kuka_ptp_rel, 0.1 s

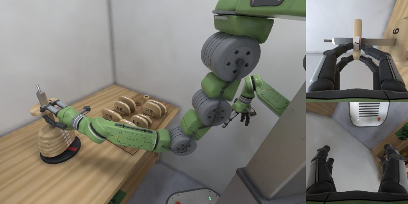R joints -17 -68 70 106 128 138 55, 260 -141 131, 0 0 -100, 0 100 0, 126, tips 18 -74 147, 18 74 147, -18 74 147, -18 -74 147. L joints 83 -1 12 93 69 -35 -47, 262 778 266, 54 84 -3, -1 -2 -100, 11, tips 18 13 145, 18 -14 145, -18 -14 145, -18 13 146. Torso joints 728. Base. Camera -273 480 637, 82 -20 -53, -19 -98 8

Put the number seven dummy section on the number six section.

L: PTP_REL {A1 0.02, A2 1.06, A3 -2.45, A4 -1.58, A5 4.96, A6 1.19, A7 -6.28}
L: GRIP(0.4)
